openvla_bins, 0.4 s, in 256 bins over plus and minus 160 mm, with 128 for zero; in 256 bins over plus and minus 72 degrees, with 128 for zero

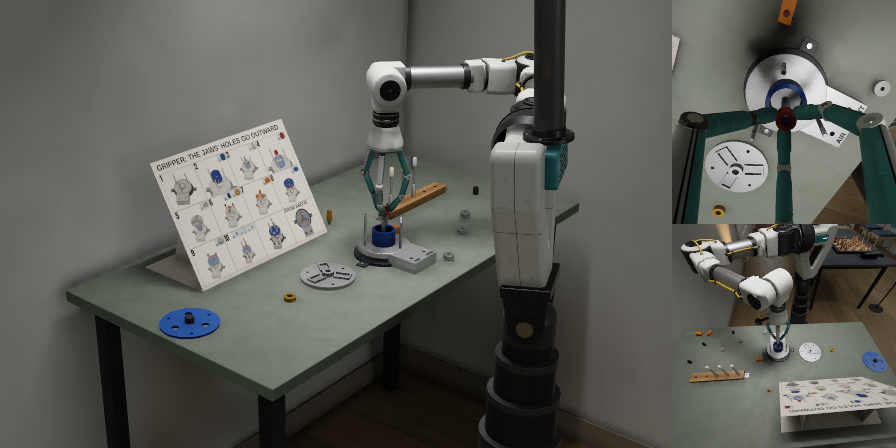R 110 -38 2405, -1 92 40, 72 28 -63, 16, tips 0 -13 199, 14 8 199, -11 7 199. Base. Camera 1043, 1 -92 -40

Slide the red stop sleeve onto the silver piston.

128 128 128 128 128 128 1 128 128 128 128 128 128 129 129 128 128 128 128
